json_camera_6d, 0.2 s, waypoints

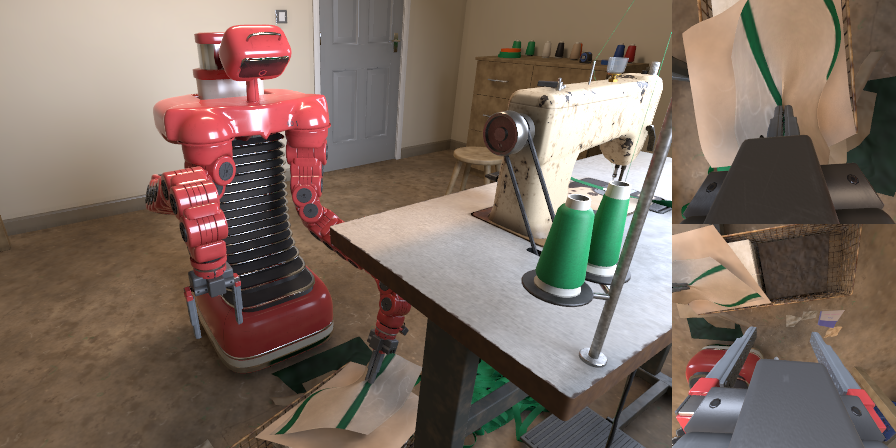R -253 217 919, 0 90 43, -85 23 -48, 80. L 101 454 1257, -30 95 11, -70 -29 65, 2. Camera 1154, 0 -90 -43
{"right": {"position": [-0.253, 0.217, 0.919], "rotation": [0.527, 0.363, -0.769, -0.850, 0.227, -0.475], "gripper": 0.080}, "left": {"position": [0.101, 0.454, 1.257], "rotation": [-0.651, -0.119, -0.750, -0.698, -0.294, 0.653], "gripper": 0.002}}

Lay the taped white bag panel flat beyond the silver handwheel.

{"right": {"position": [-0.253, 0.217, 0.919], "rotation": [0.526, 0.361, -0.770, -0.850, 0.226, -0.475], "gripper": 0.080}, "left": {"position": [0.069, 0.346, 1.243], "rotation": [-0.590, -0.290, -0.753, -0.689, -0.305, 0.657], "gripper": 0.000}}
